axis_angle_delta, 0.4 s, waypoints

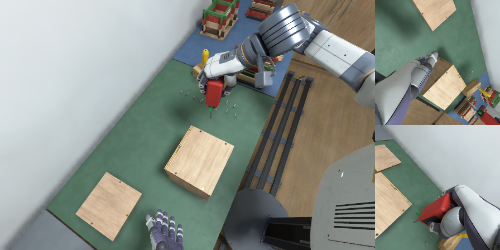R 477 -145 361, 1 -1 -100, 97 24 1, 36, tips 15 23 124, 21 74 125, 4 73 125, -12 67 121, -28 69 109. L 432 169 289, 19 -97 -15, -36 -21 91, 28, tips 55 -104 75, 26 -140 101, 5 -153 102, -18 -145 98, -40 -123 85. Base. Camera 376 175 773, 26 -40 -88, -87 -49 -3

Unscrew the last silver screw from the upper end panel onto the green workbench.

right position: -4.7 13.4 3.1; rotation: 0.04 0.03 1.00 10.1; gripper: 2.1; thumb: 0.4 3.8 -1.6; index: -0.1 -2.5 -0.7; middle: 0.0 -1.4 -0.5; ring: 0.0 0.0 0.0; little: 0.0 0.0 0.0
left position: 0.0 0.1 0.0; gripper: 2.8; thumb: 0.0 0.0 0.0; index: 0.0 -0.2 -0.3; middle: 0.0 0.0 0.0
base: 0.0 0.0 0.0
